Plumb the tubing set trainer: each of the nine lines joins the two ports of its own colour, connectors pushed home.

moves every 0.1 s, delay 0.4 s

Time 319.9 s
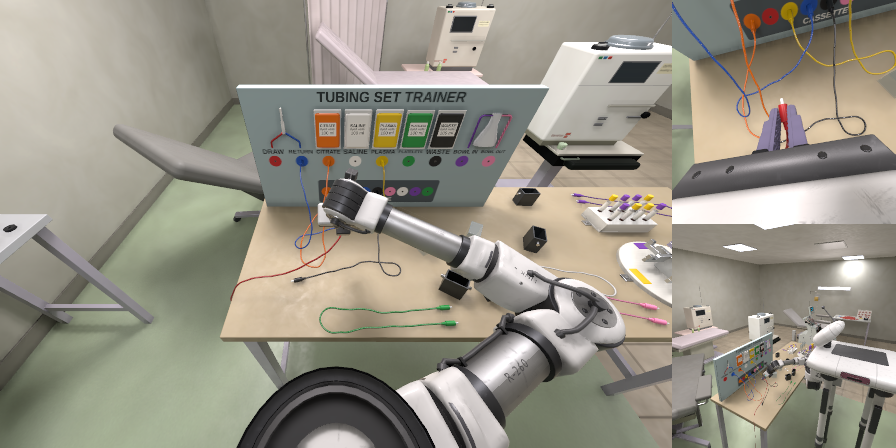C545 R502621373500580560600500501011e579586289 E500545

R500522559
R500516553
R501511546
R501505536
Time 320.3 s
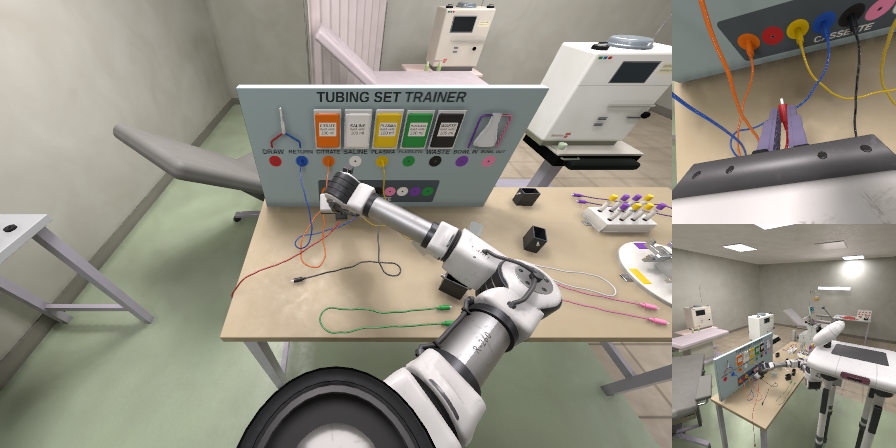C545 R502635401500581559600500501011e568593305 E500545

R500500527501500501500
R500498516
hold
hold
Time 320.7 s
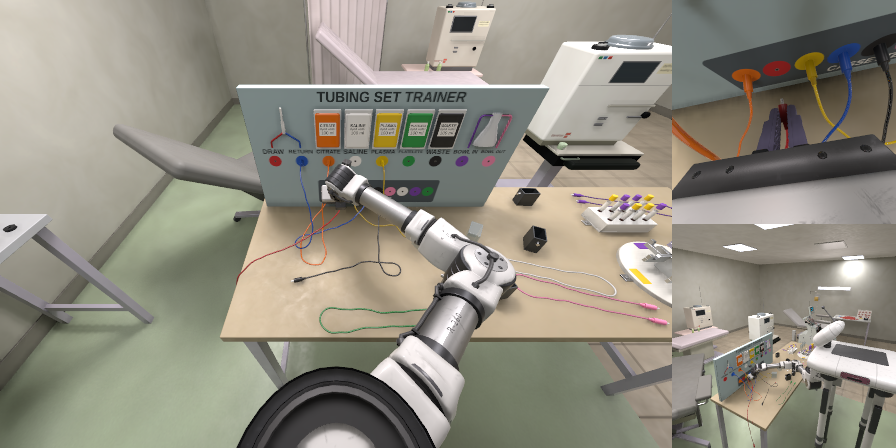C545 R502641417500581559600499501011e561595312 E500545

hold
hold
hold
hold
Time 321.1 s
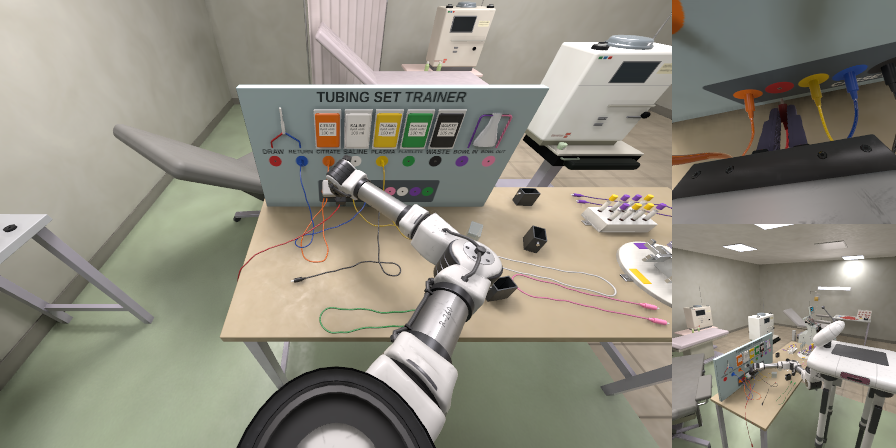C545 R502641423499580560600500501011e557595316 E500545

hold
hold
R500499504
R500498508
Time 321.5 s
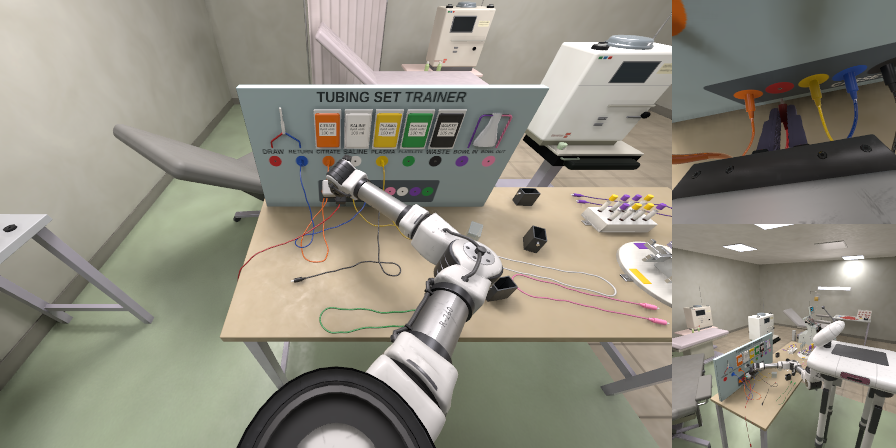C545 R502641423499580560600500501011e557595316 E500545

R500498509
R501499507
R501500506
R500500505
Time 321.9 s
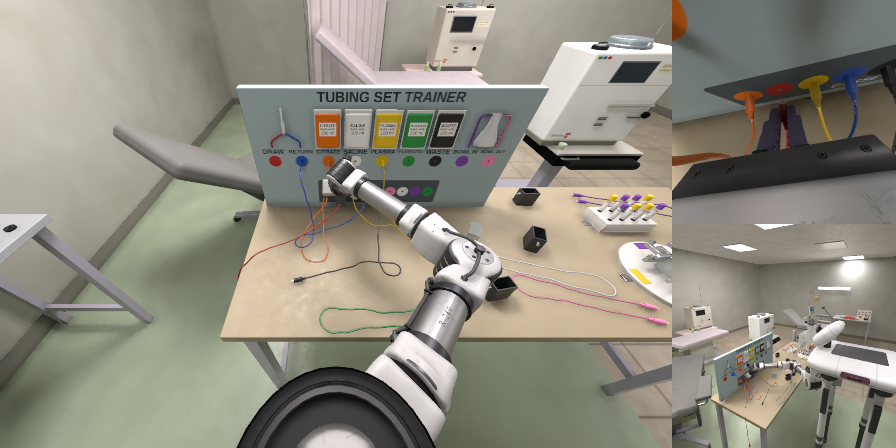C545 R502641424499580560600500501011e557595316 E500545

R500500506
R500500506
R500500507
R500501508
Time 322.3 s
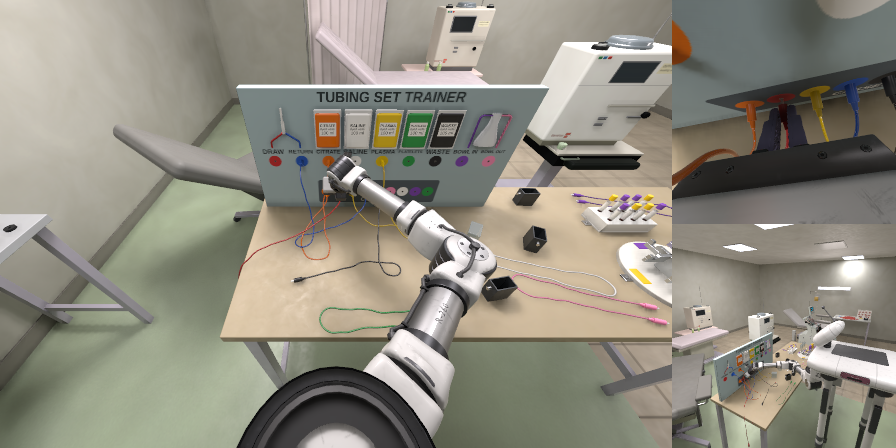C545 R502640427499580560600500501011e555594318 E500545

hold
R500501507
hold
hold
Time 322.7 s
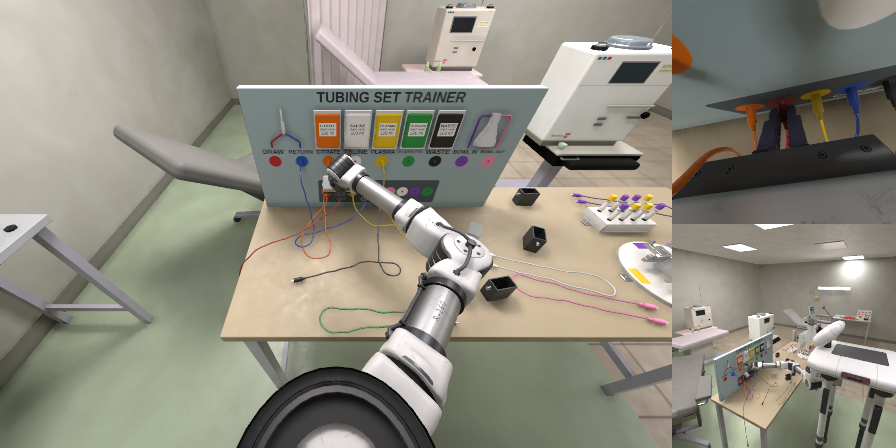C545 R502640428499581559600500501011e554594319 E500545

hold
R500502507505500500500
R500502508507500500500
R500502509
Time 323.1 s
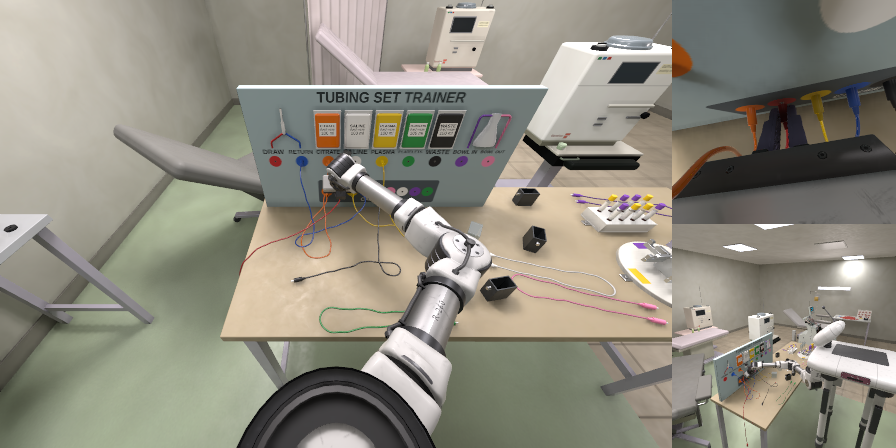C545 R502640428499581558600500501011e554594319 E500545

R500501510
R500501511
R500501511
R500502512
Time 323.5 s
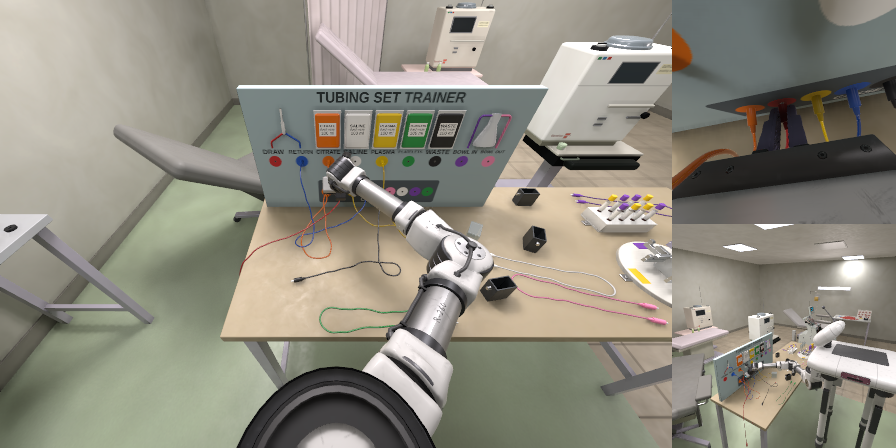C545 R502641428500579562600500501011e554595319 E500545

R500502513
hold
hold
hold
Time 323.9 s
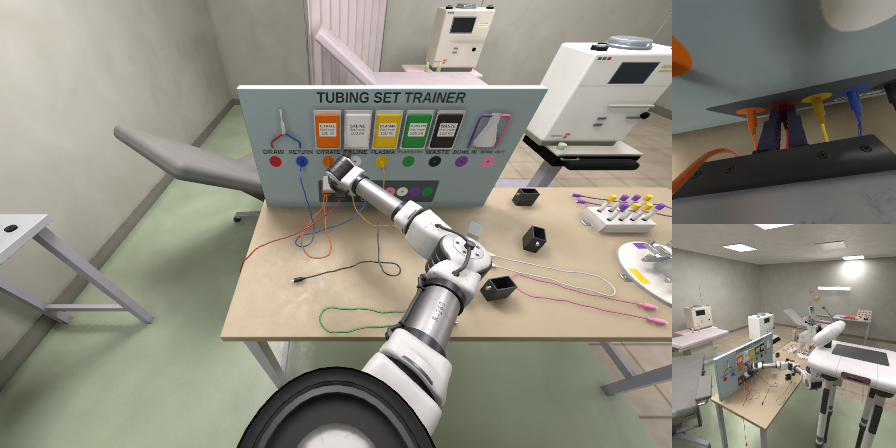C545 R502641429500579561600500501011e554595319 E500545

hold
hold
R500501508
R500500504
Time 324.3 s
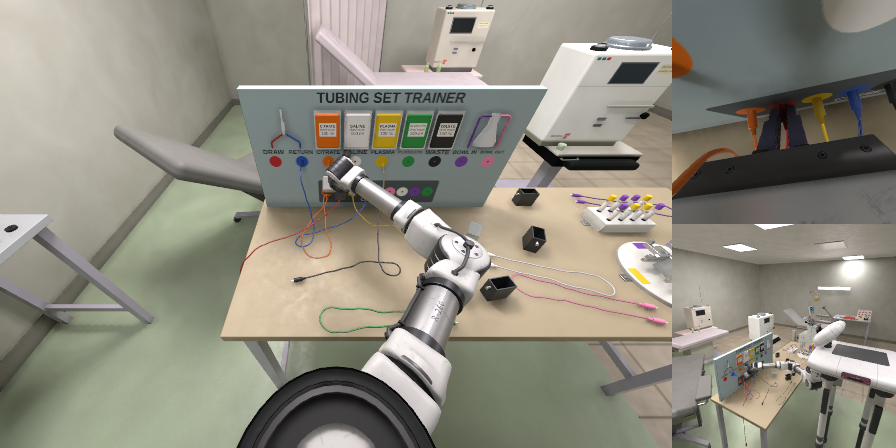C545 R502641429500579561600500501011e553595320 E500545

R500500501
R500500499
hold
hold
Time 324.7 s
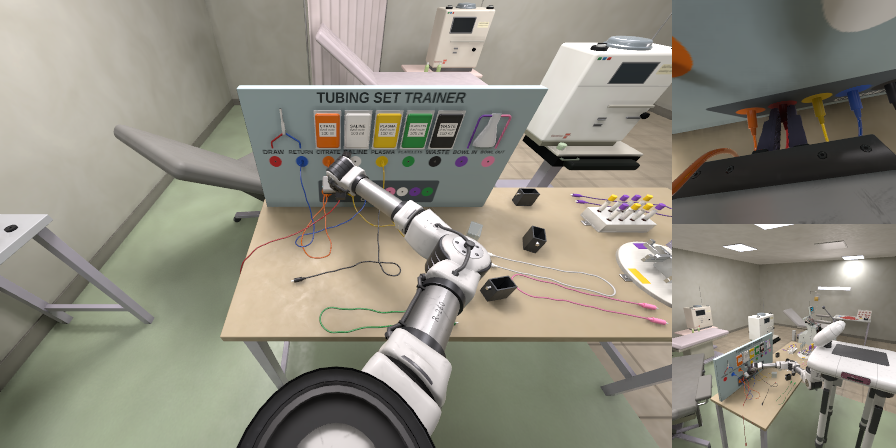C545 R502641429500579562600500501011e554595319 E500545

hold
hold
R500499499500500500515
hold
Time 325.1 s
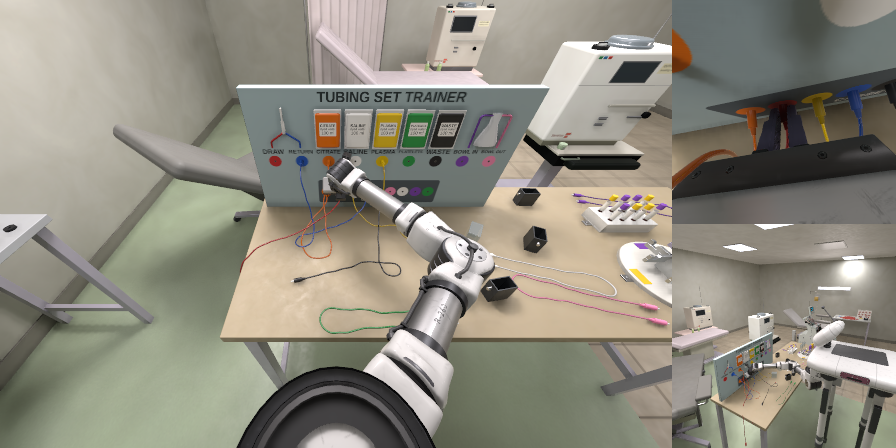C545 R502641428499577563600500501011e555596318 E500545

hold
hold
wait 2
R500495495
R500484486
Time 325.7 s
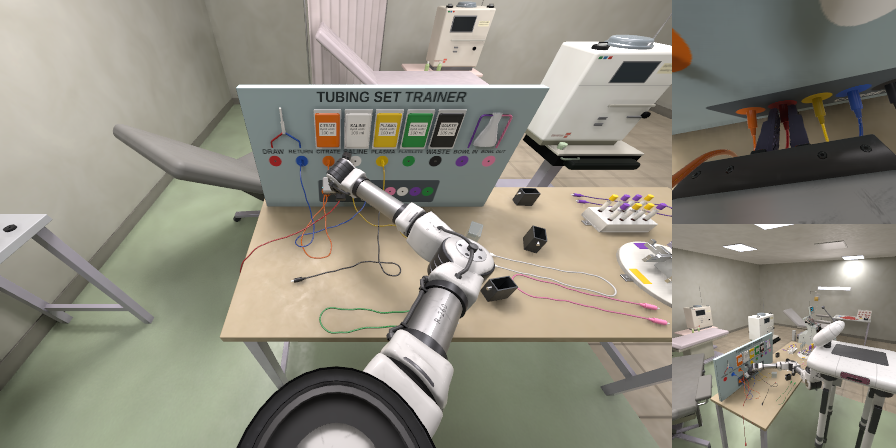C545 R502640428499577563600500501026e555596318 E500545

R500471474
R501464462
R500463453
R500463449
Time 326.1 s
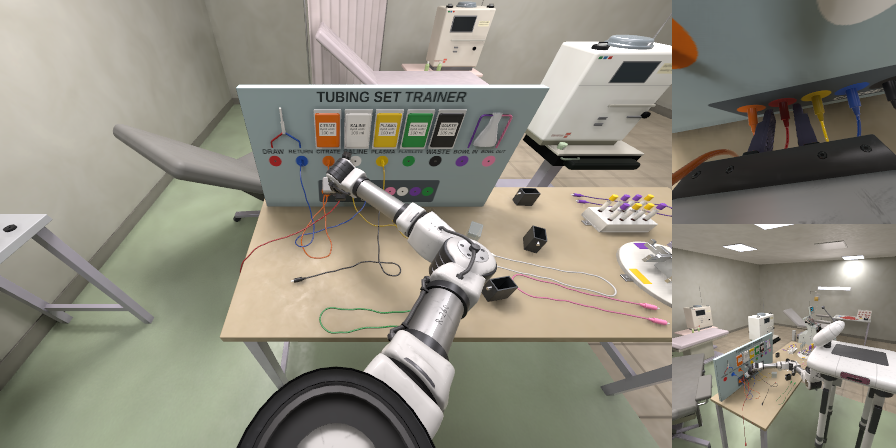C545 R502639427499577563600500501026e555595317 E500545

R500464447
R499463446
R494467446499500500500
R485471446498500500500
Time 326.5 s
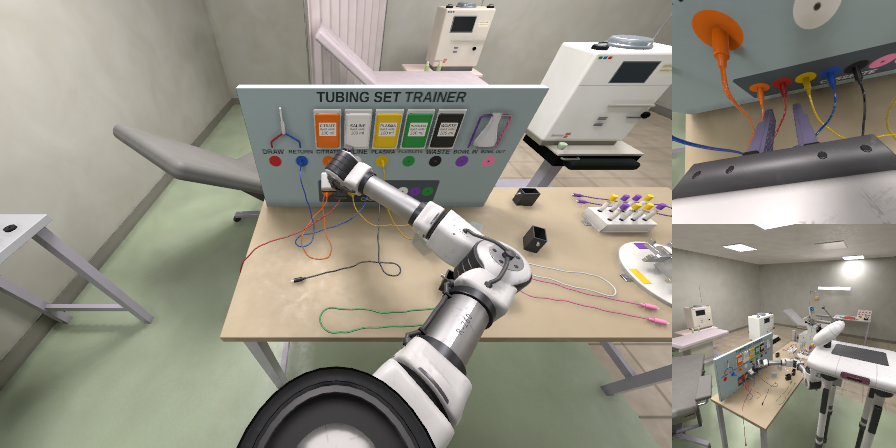C545 R502623409499577564600500501026e566588308 E500545

R472482452495503501500
R457495461491507504500
R446510474486511507500
R442522487482514509500
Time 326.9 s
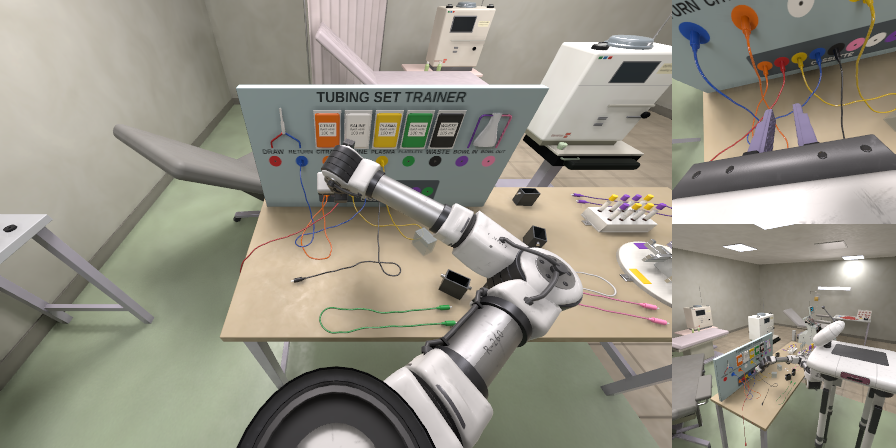C545 R500610390499577564600500501026e572583301 E500545

R442529496480517509500
R442531501480518508500
R442531502480518507500
R443532503480518506500
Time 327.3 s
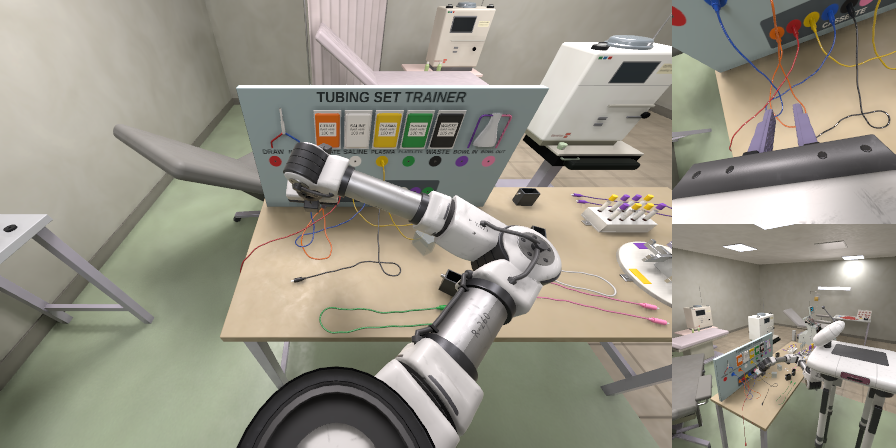C545 R480611376500587550599508487026e562579313 E500545

R445533503481518504500
R446534503482518503500
R451535503485515502500
R459535503490510501500
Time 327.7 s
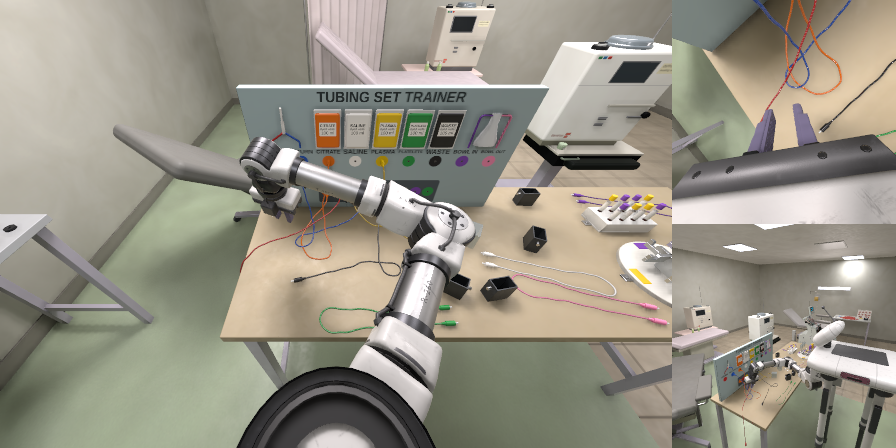C545 R459622376500596526592510463026e545583326 E500545

R473532503495505501500
R487527501
R496519501
hold
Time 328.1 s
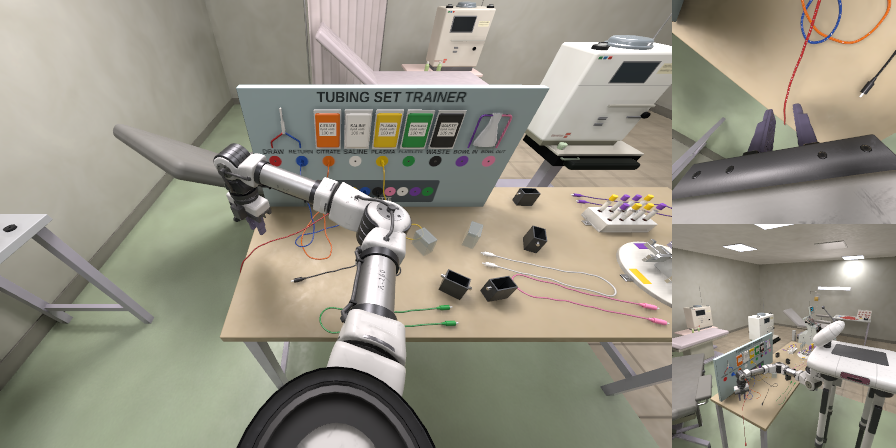C545 R437638377500600501580500441026e517590337 E500545

hold
hold
hold
hold
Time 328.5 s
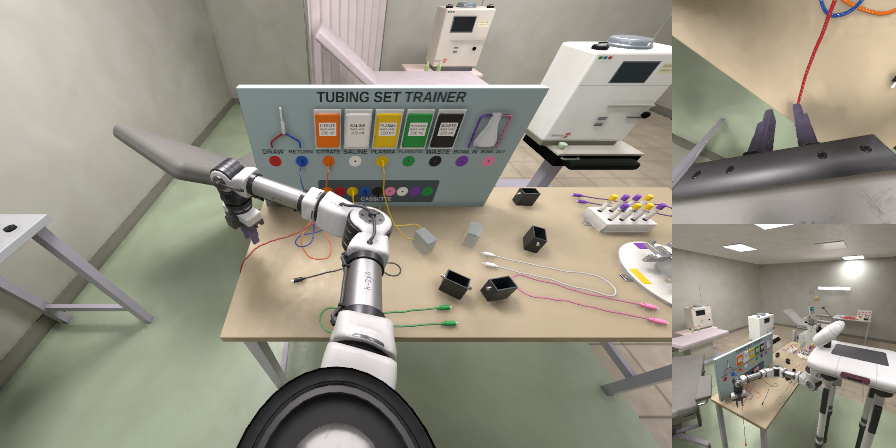C545 R433646378500600500580500439026e514594337 E500545

R502504498500507500500
R504508495500515500500
R506511493500523500500e508513496
R506512493500528500500
R506513493500531500500
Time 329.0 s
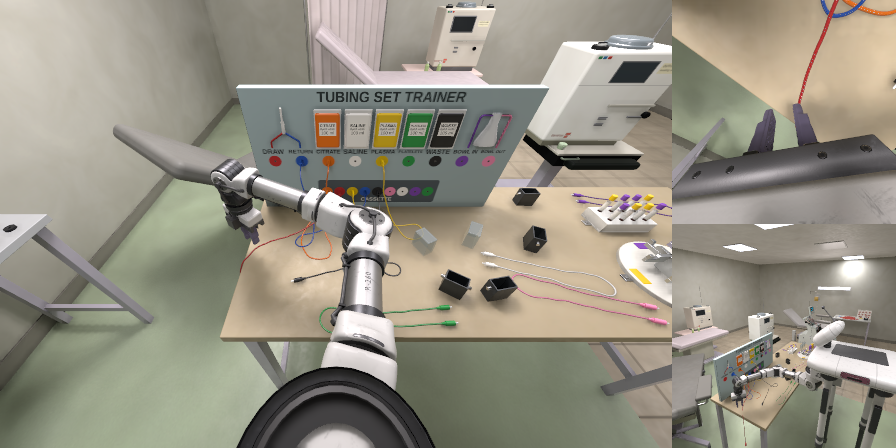C545 R433646378500600500579500439026e514594337 E500545

R505513494500531500500
R504514495500528500500
R503514496500524500500
R502515497500515500500
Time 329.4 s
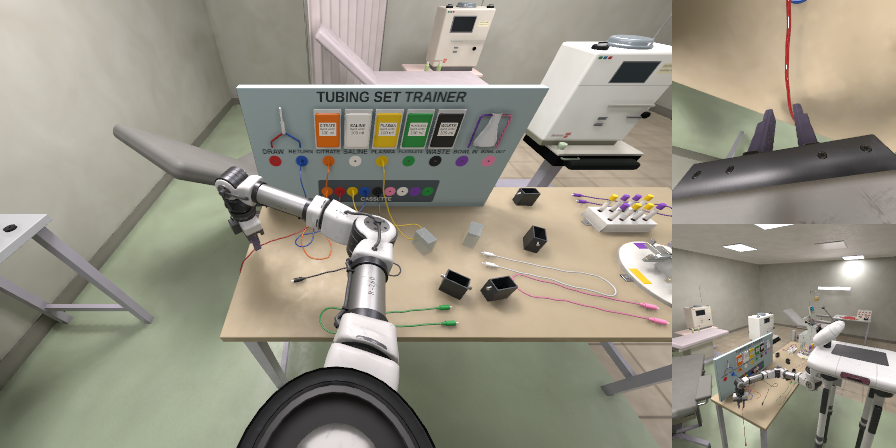C545 R436651375500600500555500416026e516598336 E500545

R501514499
R500509500
hold
hold
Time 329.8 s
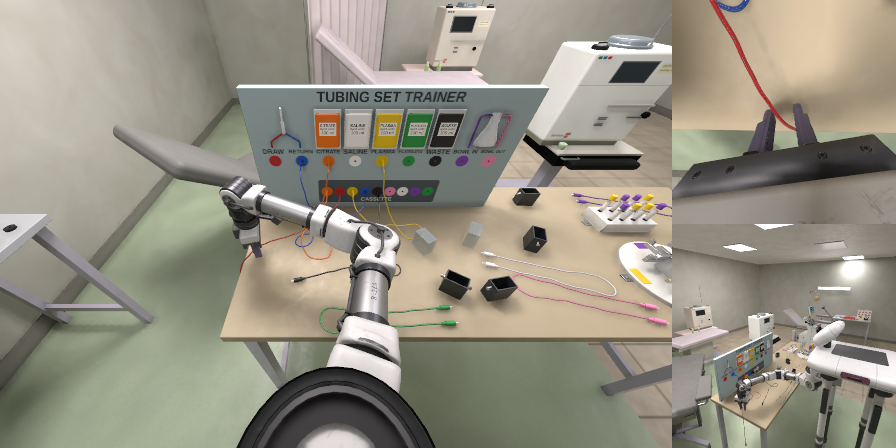C545 R437656373500600500521500402026e519603334 E500545

R500501500500500500497
hold
hold
R500500501500499500497
hold
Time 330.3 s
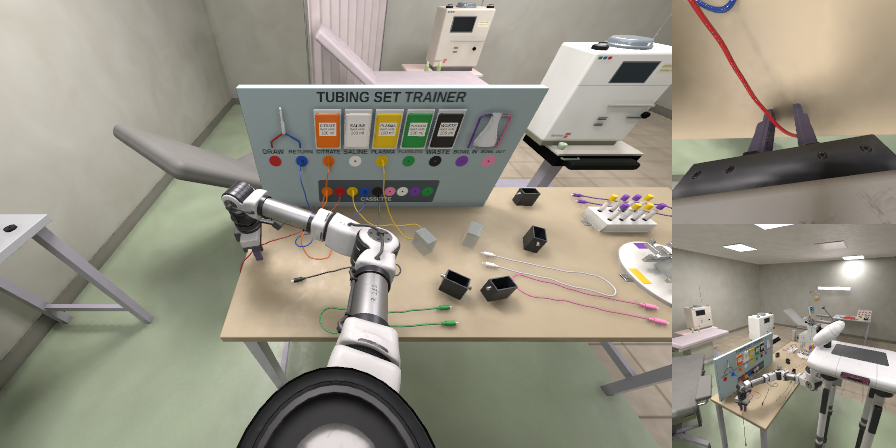C545 R437659373500600500519500402026e519605334 E500545

R500500501500500500497
hold
R500500500500500500497
hold
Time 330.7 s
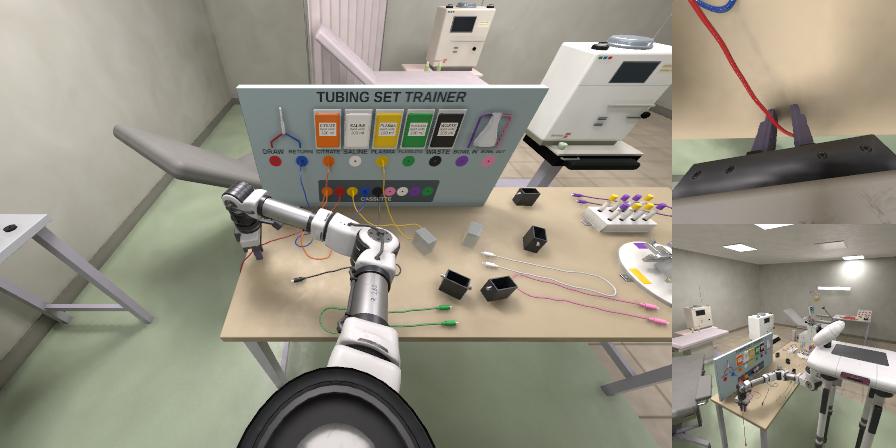C545 R437659373500600500519500402020e519605334 E500545

R500500499500500500497
hold
R500500500500500500497
hold
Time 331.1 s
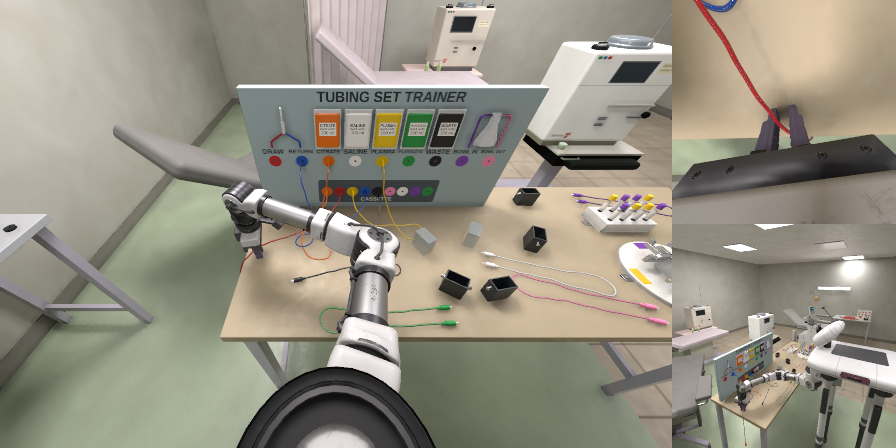C545 R437659373500600500519500402014e519605334 E500545

R500500500500500500497
hold
hold
hold
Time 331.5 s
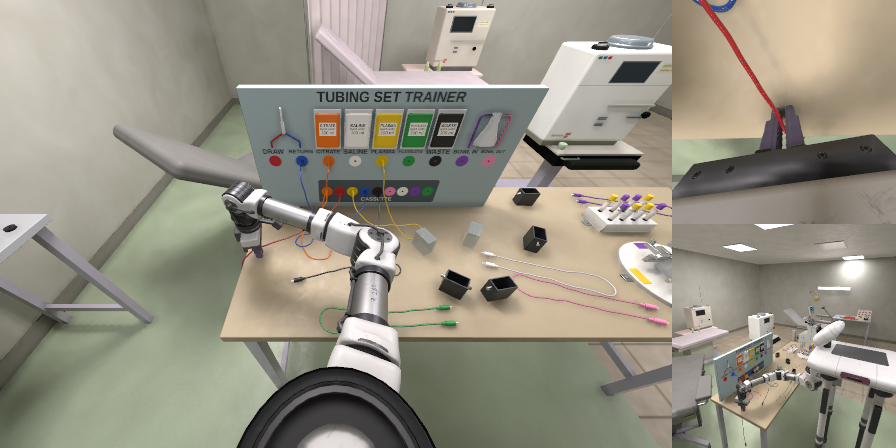C545 R437659373500600500519500402007e519605334 E500545

hold
R500488500500500500506
R501474501
R503460504
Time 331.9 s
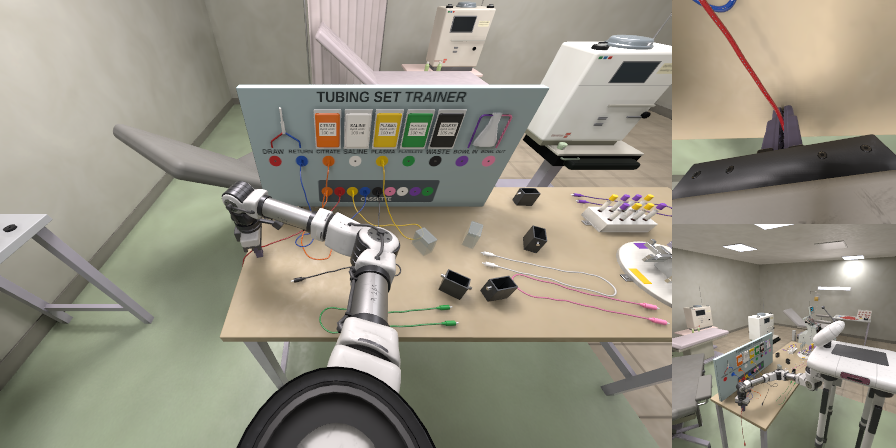C545 R437659373500600500519500402003e519605334 E500545

R505453507500501500500
R507449509500503500500e501468506
R509448510500504499500e503459505
R512448509500505500500e507451503
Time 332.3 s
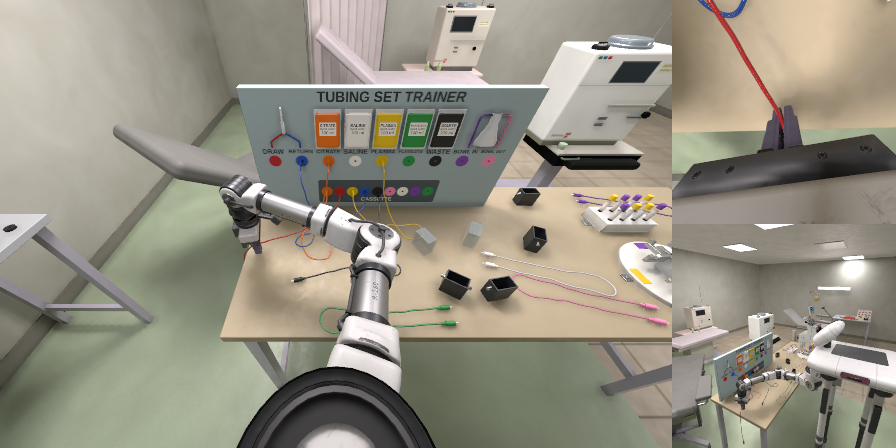C545 R438650374500600500519500402003e519600335 E500545

R516450506500505500500e512447499
R522452503500506500500e518451494
R526454500500506500500e520451490
R529456497499506500500e523451485
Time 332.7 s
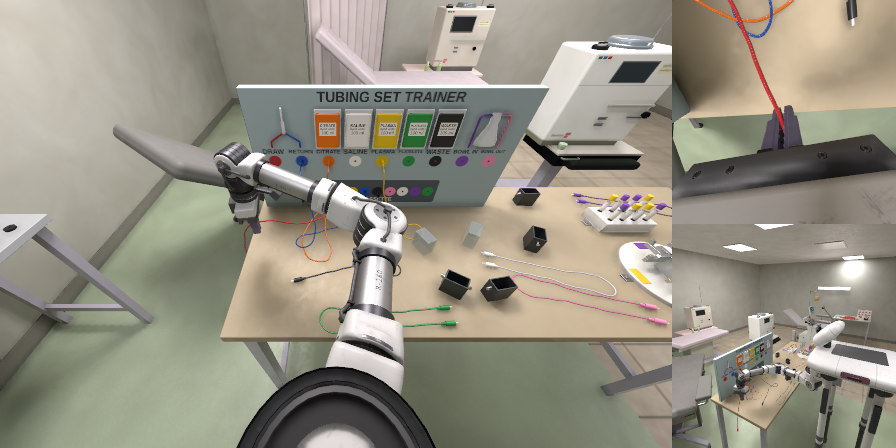C545 R441632377500600500515500401004e520590336 E500545

R531457495499506500500e523455483
R533459493500506500500
R535461491500505500500
R538463491500505500500
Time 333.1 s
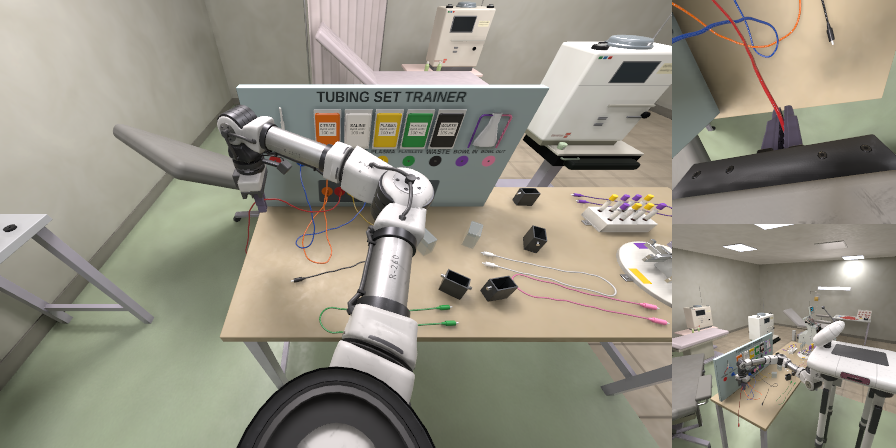C545 R451610378500600500506500400004e529564333 E500545

R540466490500506499500
R542470490500506499500
R544475490500506500500
R548484488500506500500
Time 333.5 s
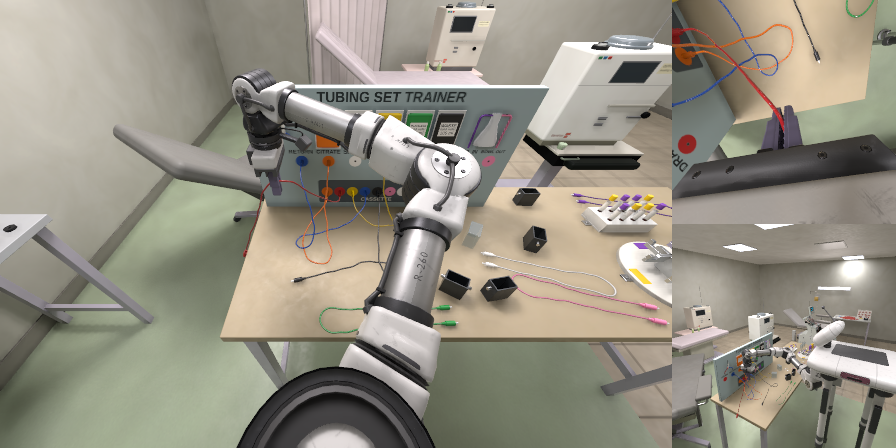C545 R463596375500600500499500400004e536555327 E500545

R550493486500506500506
R548505483500506499500e534495466
R545515482499506499500e532498466
R541525482499506499500e530506469
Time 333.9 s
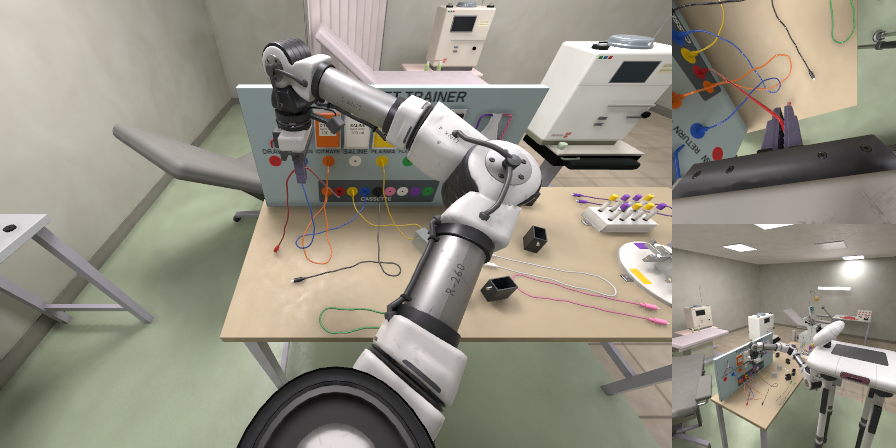C545 R484585371500600501490501401004e551550315 E500545

R536533483499506500500
R532540484499506500500
R528544485500506500500
R524547486500506500500
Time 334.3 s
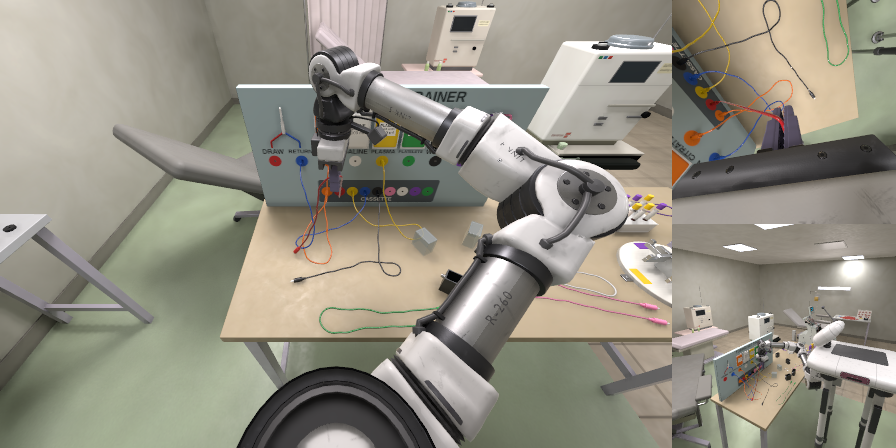C545 R500589366500600501483501402004e562549305 E500545

R520549487500506500500
R518550488500505500500
R516550489500505500500e512526486
R515550490500506500500e511526486
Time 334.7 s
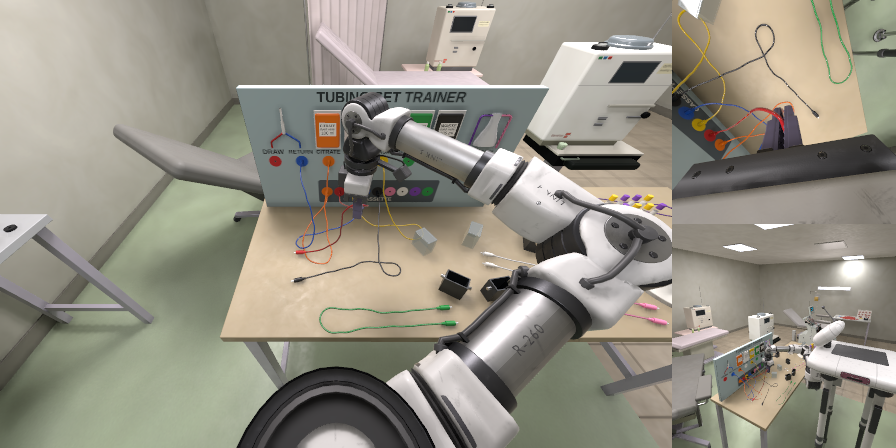C545 R514608359500600500473500404004e574559292 E500545

R513551491500506500500e509527488
R512551491500505500500
R511550492500505500500e506532490
R509547494
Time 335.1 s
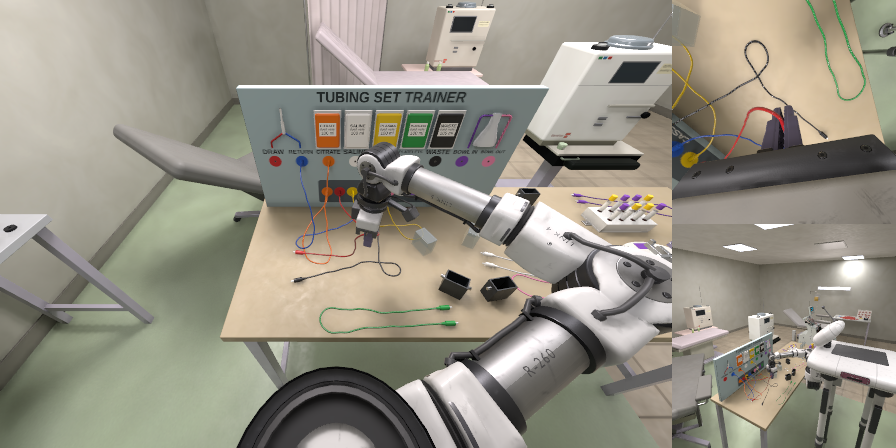C545 R520628354500600500466500406004e580569286 E500545

R506542496500502500500
R503532498e500519498
R501523499
R500513500
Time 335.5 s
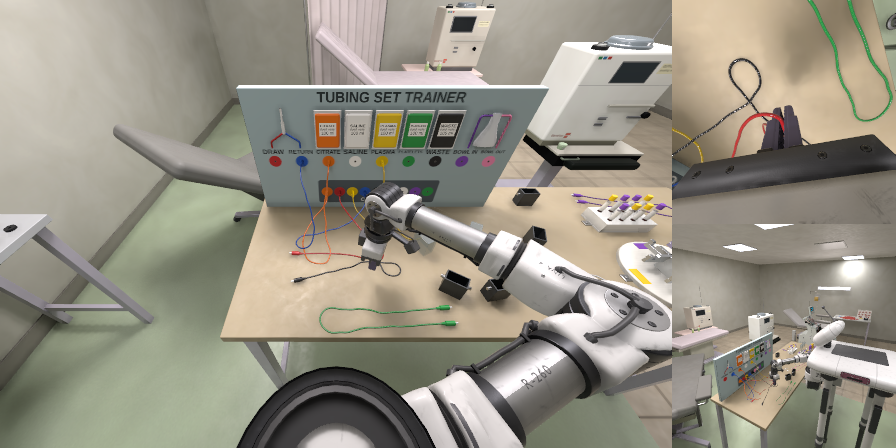C545 R524646351500600500460500408004e582577283 E500545

hold
hold
R500501500500500499529
hold
